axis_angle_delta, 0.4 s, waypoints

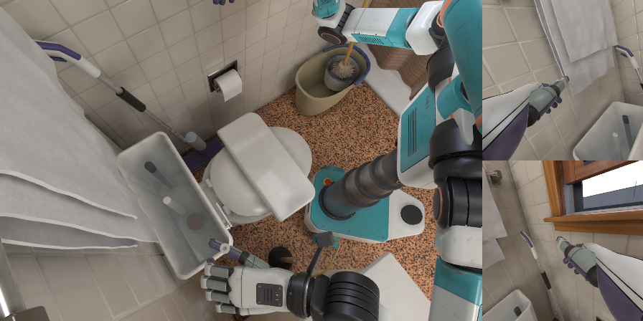R 560 -178 664, 43 62 -66, 88 -46 13, 0, tips 65 96 79, 23 89 110, 5 93 116, -13 87 111, -33 77 96. L 444 363 617, 48 -23 -84, -86 -33 -40, 0, tips 65 -96 80, 23 -89 109, 5 -93 116, -13 -87 111, -33 -77 96. Camera 426 351 1177, 6 -32 -95, -98 -20 0

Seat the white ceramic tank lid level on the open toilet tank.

right position: 0.0 0.0 0.0; index: 0.0 0.0 0.0; middle: 0.0 0.0 0.1; ring: 0.0 0.1 0.0; little: 0.0 0.0 0.1
left position: 4.2 -3.3 -2.4; rotation: 0.88 -0.04 -0.47 41.9; index: 0.0 -0.1 0.1; middle: 0.0 0.0 0.0; ring: 0.0 0.0 0.0; little: 0.0 0.0 0.0
